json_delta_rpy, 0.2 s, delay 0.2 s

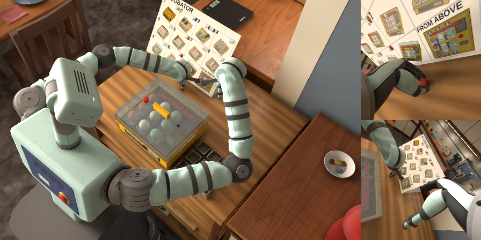R 563 -203 1100, 0 0 -100, 83 56 0, 81, tips 13 -10 103, 17 89 104, 4 89 105. L 632 15 860, -12 -8 -99, -82 -56 15, 16, tips 13 -24 104, 18 -51 105, 3 -53 105. Base. Camera -103 -539 1999, 43 33 -84, 61 -79 0

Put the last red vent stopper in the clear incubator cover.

{"left": {"position": {"x": -0.1, "y": 0.1, "z": 33.9}, "rotation": {"roll": -1.0, "pitch": -0.6, "yaw": -6.4}, "grip": 0.01}}
